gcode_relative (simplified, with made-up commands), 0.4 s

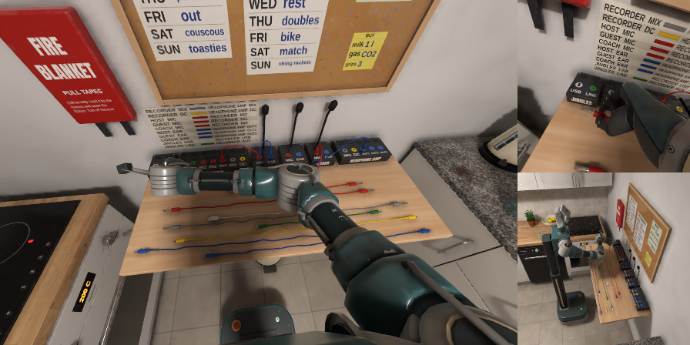R 561 258 1003, 15 40 -91, 98 -17 8, 2, tips 15 34 124, 16 59 125, 7 44 66, -10 41 59, -21 40 54. Base. Head -7 52. Camera 129 -9 1542, 61 -7 -79, -12 -99 0

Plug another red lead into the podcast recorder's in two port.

G91 G1 X48.3 Y-14.2 Z-4.4 A-0.5 B-3.0 C-6.3 S0.0
